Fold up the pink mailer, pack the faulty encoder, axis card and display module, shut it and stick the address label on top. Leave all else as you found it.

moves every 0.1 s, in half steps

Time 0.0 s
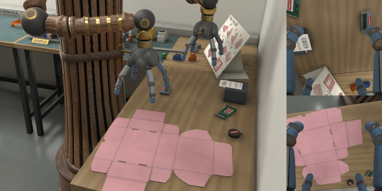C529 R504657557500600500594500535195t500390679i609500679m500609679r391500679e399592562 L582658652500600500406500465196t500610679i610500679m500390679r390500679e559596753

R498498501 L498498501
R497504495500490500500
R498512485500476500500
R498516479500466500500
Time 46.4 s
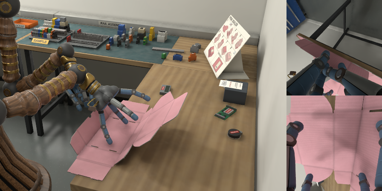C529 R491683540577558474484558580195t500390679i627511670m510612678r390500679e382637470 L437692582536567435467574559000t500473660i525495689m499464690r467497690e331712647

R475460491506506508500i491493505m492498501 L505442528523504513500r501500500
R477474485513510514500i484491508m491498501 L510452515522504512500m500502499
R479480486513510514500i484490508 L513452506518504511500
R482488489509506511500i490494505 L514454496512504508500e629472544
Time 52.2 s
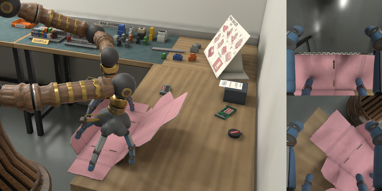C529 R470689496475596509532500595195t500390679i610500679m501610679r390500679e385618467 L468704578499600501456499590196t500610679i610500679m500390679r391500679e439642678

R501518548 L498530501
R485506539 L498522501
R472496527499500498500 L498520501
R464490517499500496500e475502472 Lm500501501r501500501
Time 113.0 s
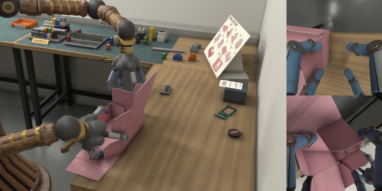C529 R465691520530560574513420559141t500428679i590500679m500589679r407498678e342666458 L486680586500597476456522587091t500555679i556502679m501445679r445500679e440614698

L500510492i502493500m499500500
hold
L499504498502498499500i501492500
L499504498
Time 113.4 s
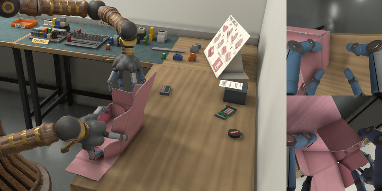C529 R465691520530560574513420559141t500428679i590500679m500589679r407498678e341666458 L486680586499597476456521587091t500555679i555501679m500445679r445500679e441615696

Lt500502500i504492500m500498500r497500500
L500508494500500500500
L501512490498502501500t500503500i505492500m500497500r497500500
L499514487495502503500t500504500i507493500m500496500r497500500
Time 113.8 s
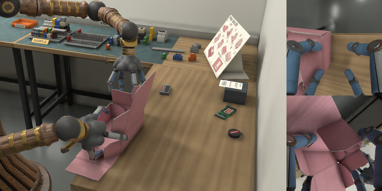C529 R465691520530560574513420559141t500428679i590500679m500589679r407498678e341666458 L486681585497596474458523588096t500558679i556500678m500443679r443500679e441616696

L498514485495502503500t500503500m500497500
L498514485497504503500t500504500i512492501m500495500r495500500
L499516483498504501500t500502500m500498500r497500500
L495518480496502501500t500505500i517492501m500494500r494500500e501512488
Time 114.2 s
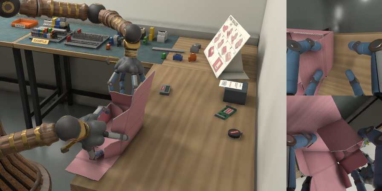C529 R465691520530560574513420559141t500428679i590500679m500589679r405498678e342666458 L487683582492595470461525589103t500561679i559501678m500439679r439500679e441619695

L492520475496500501500t500502500i515492502m500497500r498500500
L489520472498498501500t500506500i520492501m500491500r494500500
L488520470498498499500t500502500i518491501m500495500r498500500
L491516473t500501500i516493501m500498500
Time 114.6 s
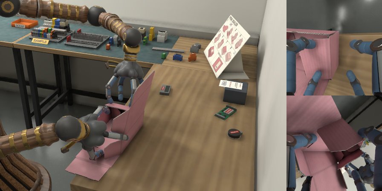C529 R465691520530560574513420559141t500428679i590500679m500589679r406498678e342665458 L485686576491594467461527588114t500566679i573494678m500433679r434500679e441622692

L493514479t500497500i502501501m500503500r503500500
L494510484t500497500i491506500m500504500
L496510484t500495500i489506500m500505500r505500500
L499508483i488504500m500504500r504500500
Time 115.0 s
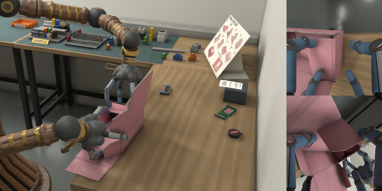C529 R465691520530560574513420559141t500428679i590500679m500589679r407498678e341666458 L484687573491594467461527588104t500562679i569499679m500438679r438500679e442623689

L498510485505500497500t500495500i488502500m500505500r505500500
L498512485509500496500i497501500
L498512485516500494500t500491498i489500498m500512498r513500497e518474457
L498512485519500493500t500484496i480500495m500522494r523500494
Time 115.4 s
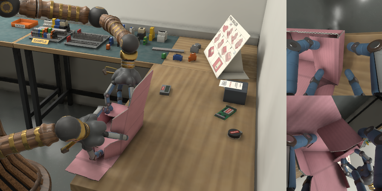C529 R465691520530560574513420559141t500428679i590500679m500589679r407498678e341666458 L484690569494597475462521590088t500555678i561500678m500447678r446500678e444621683

L498510485517500492500t500477494i469500492m500531490r532500490
L500510492512500495500t500482495m500524492
Lt500511504i505501504m500482506r485500505
Lt500518505i517501507m499469509r478498506
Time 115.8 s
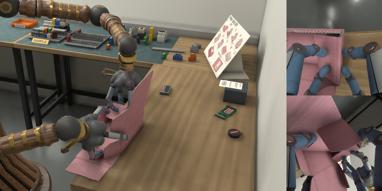C529 R465691520530560574513420559141t500428679i590500679m500589679r407498678e342666458 L484691568496598481462516591064t500545677i542499675m501462675r458501676e446617678

L496502499t500521505i523501507m498464509r474497506
Lt500507501i517502504m499476503r490499502
Lt500499500m499486501r501500500
Lt500497499i502502500m499495499r503501499
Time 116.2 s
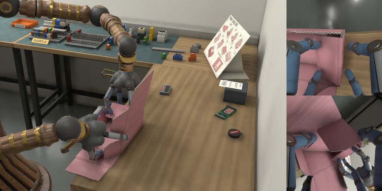C529 R465691520530560574513420559141t500428679i590500679m500589679r407499678e342666458 L484691568496598481462516591105t500557679i562500681m500433681r441500680e446618677

L500506500509500498500t500495500i493501499m500511499r506500500
L501514498520498495500t500495500r506500500
L502520494525498490500t500495500i492500499m500513499
L502520494526500489500t500495500i491500499m500512499r506500500
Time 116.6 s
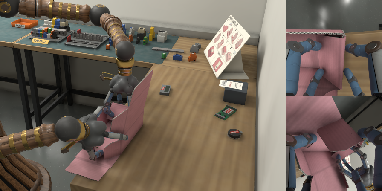C529 R465691520530560574513420559141t500428679i590500679m500589679r408499678e342666458 L484694567500600495462505593087t500551679i557500680m500445679r449500679e448615670

L501520496526500489500t500495500m500507499r505500499
L503522497525498490500t500495500i492500499m500506499r506500499e506482433
L505522497524500490500t500496500m500505500r505500500
L505520497522500489500t500496500i493500500m500505500r505500500
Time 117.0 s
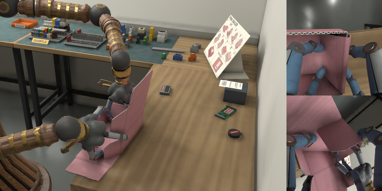C529 R465691520530560574513420559141t500428679i590500679m500589679r408499678e341666458 L486699567507599513462491592074t500545679i550500679m500452679r455500679e449611657

L504516499514500494500t500496500m500504500r504500500
L505508504509500496500t500497499i496500499m500503499r504500499
L505506504t500496498i494500498m499506498r506500498
L505504504504500499500r505500498
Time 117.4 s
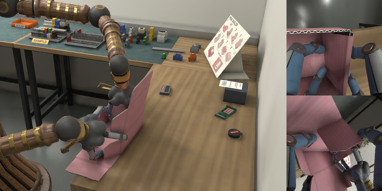C529 R465691520530560574513420559141t500428679i590500679m500589679r408499678e342666458 L487701567510598519461486591065t500541678i546500678m501457678r460500678e449611652

L505504504i495500498
L506504502504500501500
L505504504504500501500
L507504504504500499500m499501500
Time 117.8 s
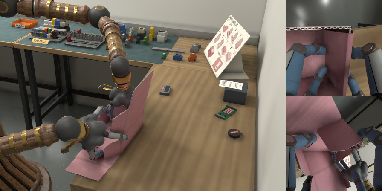C529 R465691520530560574513420559141t500428679i590500679m500589679r408499678e342666458 L488701567510597521461485591061t500540677i542500677m501460677r462500677e449611650

L507504504502500501500
L507504506499500504500
L507504506497500503500m499500500
L507504506497500503500
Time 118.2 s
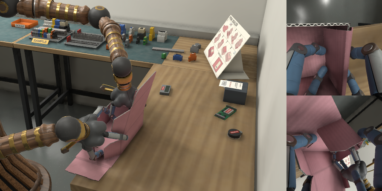C529 R465691520530560574513420559141t500428679i590500679m500589679r408499678e342666458 L489702568510598520462485591060t500540677i542500677m501460677r462500677e449612651

L505502505497498503500
L506502508495498505500
L506502508
L506502508497498503500
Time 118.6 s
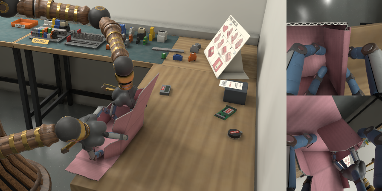C529 R465691520530560575513420559141t500429679i590500679m500589679r407499678e342666458 L490703568509598517462487592061t500540677i542500677m501460677r462500677e449612653

L503500505497498503500
hold
L503498503
hold
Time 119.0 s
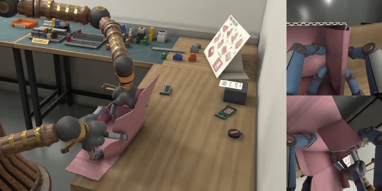C529 R465691520530559575513420559141t500429679i590500679m500589679r407499678e342666458 L490703568508598516462488592061t500540677i542500677m501459677r462500677e449613654

hold
hold
L501496504
hold
L501494502499498504500
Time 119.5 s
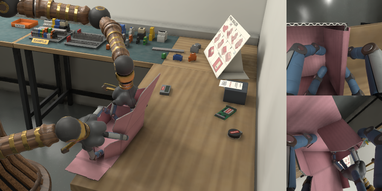C529 R465692520530559575513420559141t500429679i590500679m500589679r406499678e342666459 L490703569508598516462488592061t500540677i542500677m501459677r462500677e449613654

L501492502497498503500
L501492502497498503500
L501492504497498503500
L501492504495498503500
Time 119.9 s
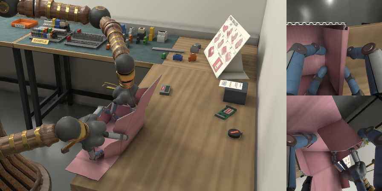C529 R465692520530559575513420559141t500429679i590500679m500589679r406499678e342666459 L490702568507599515462489592062t500540677i542500677m501459677r462500677e449613655

L501492504495498505500e501494504
L501494504492498506500e500500508
L501496504488500507500
L501500504485500508500
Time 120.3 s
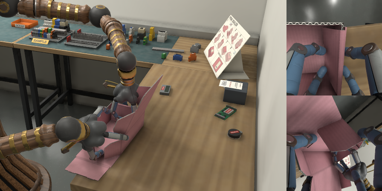C529 R465691520530559575513420558141t500429679i590500679m500589679r406498678e342666459 L490701569505600509463494593062t500540677i542500677m501458677r462500677e449613659

L503498505485498508500
L503498505
hold
hold
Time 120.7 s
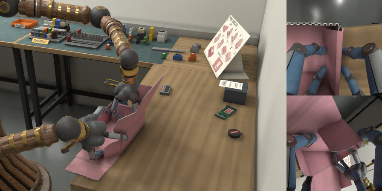C529 R465692520530559575513420558141t500429679i590500679m500589679r406498678e341666459 L491701569502600502462499593062t500540677i542500677m501458677r462500677e449615663

hold
hold
L499498502499500502500
hold
hold
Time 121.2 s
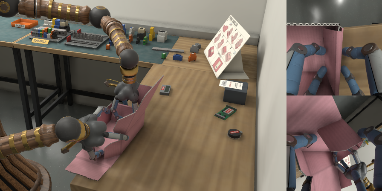C529 R465692520530559575513420558141t500429679i590500679m500589679r406498678e341666459 L491701569502600502463499593062t500540677i542500677m501458677r462500677e449615663

hold
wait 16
L499498502502500501500t500501500i501500500m499501499r499500500
L499496504504500501500t500508501i508500501m499493500r491500501
L499494504506500500500t500520502i518500502m499482502r479500502
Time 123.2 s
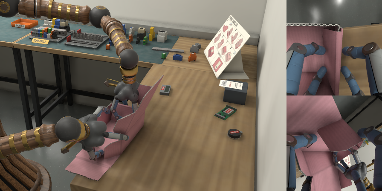C529 R465692520530559575513420558141t500429679i590500679m500589679r406498678e341666459 L490701569502600503463498593069t500544678i545500677m501455677r458500677e449615663

L497494503508500500500t500524502i522500502m499478502r474500502
L497494503506500500500t500518501m499480501
L497496503507500498500m499485500
L497496503507500498500m499490500
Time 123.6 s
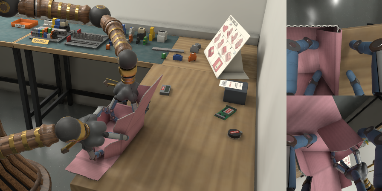C529 R465692520530559575513420558141t500429679i590500679m500589679r406498678e341666459 L490700570504600508463494593113t500565679i565499679m501433679r435500679e449613660

L497494503506500500500i502501500m499493500
L497494503506500500500
L497494503507500498500m498498500
L497496503507500498500i500502500m499500500
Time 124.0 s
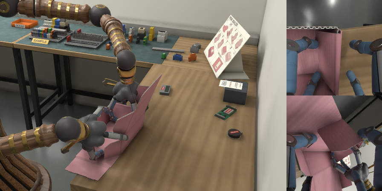C529 R465692520530559575513420558140t500429679i590500679m500589679r406498678e341666459 L490699570505599513463490592117t500565679i567499679m500429679r435500679e449612658

L497496503507500498500m499502500
L497496503507500498500m500505500
L497496503506502500500m501505500
L497496503506502500500i499502500
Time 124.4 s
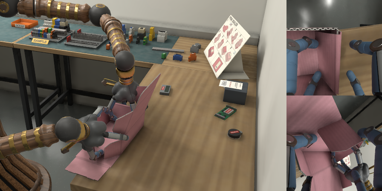C529 R465692520530559575513420558140t500429679i590500679m500589679r406498678e341666459 L489698571506598517463487592114t500565679i567500679m500432679r435500679e449610656

L498496506507500498500m501504500
L498496506507500498500
L498496506507500498500
hold
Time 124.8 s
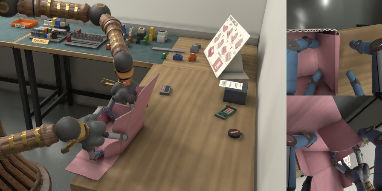C529 R465692520530559575513420558140t500429679i590500679m500589679r406498678e341666459 L489698572508597521463483591113t500565679i567501679m501433679r435500679e449609654

Li498500500m499503500
Lm499503499
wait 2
Lm498502500
hold
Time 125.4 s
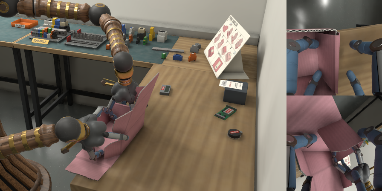C529 R465692520530559575513420558140t500429679i590500679m500589679r406498678e341666459 L489698572508597521463483591111t500565679i566501679m501435678r435500679e450609654

L499500504m498501500
Li500499500
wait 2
L499500502t500498500i497500500m500503500r503500500
L498502499t500494499i491500499m500509499r509500499
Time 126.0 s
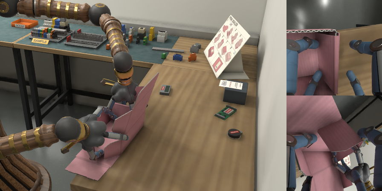C529 R465692520530559575513420558140t500429679i590500679m500589679r406498678e341666459 L489698572508597521463483591111t500565679i565500679m500435679r435500679e449609654

L499502498499500502500t500494499e499502489
L499504498m500507499e498502491
L498504499e500500494
Re508506502 L498504499500500500500
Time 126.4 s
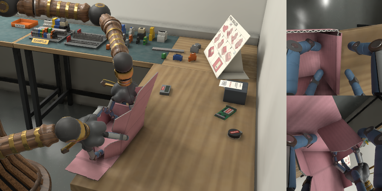C529 R465692520530559575513420558140t500429679i590500679m500589679r406498678e341666459 L489699571508598520463484592098t500560678i557500678m500442678r443500678e450609654

L498502499499500502500
L498502499
L498504499500498500500
L501504498
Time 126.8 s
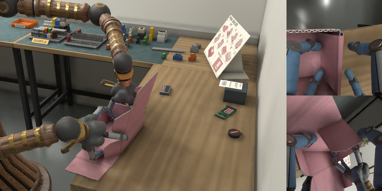C529 R465692520530559575513420558140t500429679i590500679m500589679r406499678e341666458 L488699570508598520463484591097t500559678i557500678m501443678r443500678e450609653

L501504498500500500500
L500504500
L500504500500500500500
L501504498
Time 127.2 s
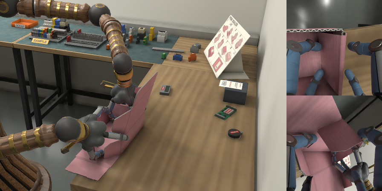C529 R465692520530559575513420558140t500429679i590500679m500589679r406499678e341666458 L489700570508598519463485592097t500559678i557500678m500443678r443500678e449609653

L501504498501500498500
hold
L500502500
L501504498
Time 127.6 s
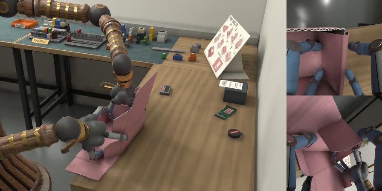C529 R465692520530559575513420558140t500429679i590500679m500589679r406499678e341666458 L489700569509598519463486592097t500559678i557500678m500443678r443500678e449610652

L502504499502502499500
L502504501504502499500
L502504501504500499500
hold
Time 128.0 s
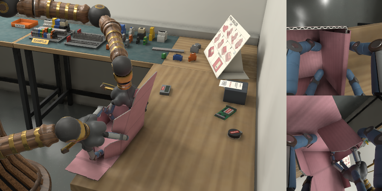C529 R465692520530559575513420558140t500429679i590500679m500589679r406499678e341666458 L489701568510597521463484592097t500559678i557500678m500443678r443500678e449610651

L502502499
L502504499
L502504501
L503504503499500502500
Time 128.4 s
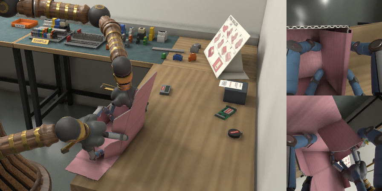C529 R465692520530559575513420558140t500429679i590500679m500589679r406498678e341666458 L490702568510597520463485592096t500559678i557500678m501444678r443500678e449610651

L505504504t500494500i494500500m499505500r506500500
L507504506499498504500
L507502506497498503500t500494500
L506502508497498503500t500495500i493501499m499505500r505500499
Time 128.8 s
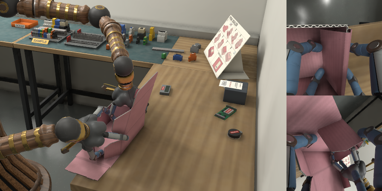C529 R465692520530559575513420558140t500429679i590500679m500589679r405498678e341666458 L490702568509598518464487592087t500554678i553499678m501448678r449500678e449611652

L504502507497498503500t500495499i493501499m499506499r505500499
L505500505497498503500t500496499i493501499r505500499
Lt500496500i493500499m499506499r504500500
Lt500497500m499506499r503500500
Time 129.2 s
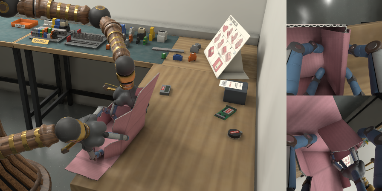C529 R465692520530559575513420558140t500429679i590500679m500589679r405498678e341666458 L491703569508598516464488592079t500549677i549500678m501450678r454500677e449612653

L501496504t500497500i494500499m499507499r503500500
Lt500497500i494501499m499508499r503500500
Lr503500500
Lt500497500i495501499m499508498r503500500
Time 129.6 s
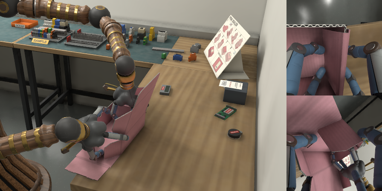C529 R465692520530559575513420558140t500429679i590500679m500589679r405498678e341666458 L491703569508598516463488592072t500545678i545499677m501454678r457500677e449612654

L499496502r503500500
L499494502i496500499
L501492502
L501492504497500503500
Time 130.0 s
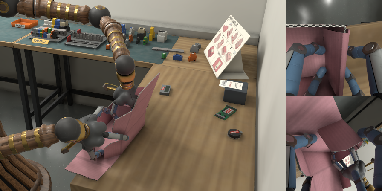C529 R465692520530559575513419558140t500429679i590500679m500589679r405498678e341666458 L491702569508598516464488592068t500543677i544500678m501456677r460500677e449612654

L501490504
L501490504497498503500
L501490504497498503500
L501492504495498505500i496501499
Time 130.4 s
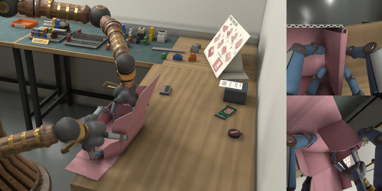C529 R465692520531559575513419558140t500429679i590500679m500589679r405498678e341666458 L491701569507599514464490593067t500543677i544499678m502456677r460500677e449612656

L503494505492498506500
L502496507488498507500
L502496507485500508500
L502498507487500509500
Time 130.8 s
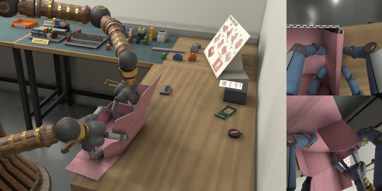C529 R466692520530559575513419558140t500429679i590500679m500589679r405498678e341666458 L491701569504600505464496593066t500543677i542499677m501458677r460500677e449614661

L501498504492500506500t500496499i495501499m499505499r504500499
Li494501498m499507499r505500499
Lt500495499i492501498m499508498r506500498
Lt500495499i492501498m499508498r506500498
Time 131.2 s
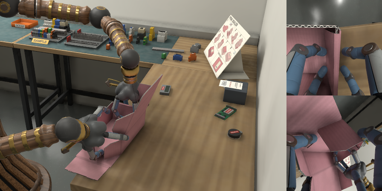C529 R466692520530559575513420558140t500429679i590500679m500589679r405498678e341666458 L491701569502600502464499593058t500539677i538499676m501461677r464500676e448615663

Lt500495499i492501498m499509498r506500498
Lt500495499i491501497m499509497r506500498
Lt500496499i491501497m499509497r505500499
Lt500497499i491501497m499509497r505500499
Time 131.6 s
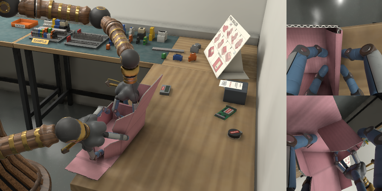C529 R466692520530559575513420558140t500429679i590500679m500589679r405498678e341666458 L491701569501600501464499593048t500533675i534499676m501466676r471500674e448615663

Lt500497499i491501496m499509496r504500498
Li490501496m499510496r504500498
Lt500497499i490501496m498510496r504500498
Li489501496m498510496r505500498
Lt500497498i489502495m498511495
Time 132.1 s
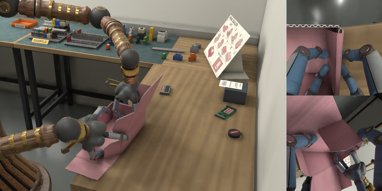C529 R466692520530559575513419558140t500430679i590500679m500589679r405498678e341666458 L491701569501600501464499593041t500529674i530498675m502469675r474501673e448615663

Li489502495m498511495r506499497
Lt500497498i489502494m498512494r507499496
Lt500497499i488503494m497512494r508499496
Lt500496499i488503494m497513494r509499496
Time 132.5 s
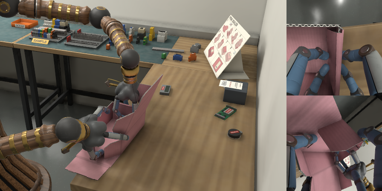C529 R466692520530559575513419558140t500430679i590500679m500589679r405498678e341666458 L491701569501600501464500593037t500528673i528497674m503471674r475501672e448615663

Lt500496498i487503494m497513494r510499495
Lt500496498i487503494m497513494r510498495
Lt500495497i487503493m497513493r511498494
hold
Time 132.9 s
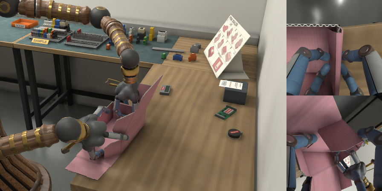C529 R466692520530559575513419558140t500430679i590500679m500589679r405498678e341666458 L491701569501600501464500593032t500526672i524497672m503475672r477502672e448615663

Li489503494
Lr509498495
Li491503495m497509495
Lt500497499
R497508503i499500500
R497506503t500480500i501500500m500502500r506502501
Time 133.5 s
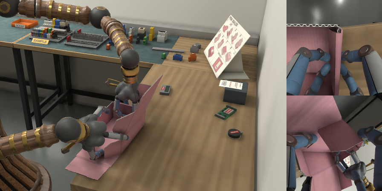C529 R466692520530559575513419558140t500430679i590500679m500589679r405498678e341666458 L491701569502600501464500593030t500526672i523497672m503476672r477502672e448615663

R499502504r504502501
R499500504t500476500i506500500m500506500r499502501
R499498502t500477499i502500499m500502499r503502501
R499496502t500470498i506500499m500506499r499503501
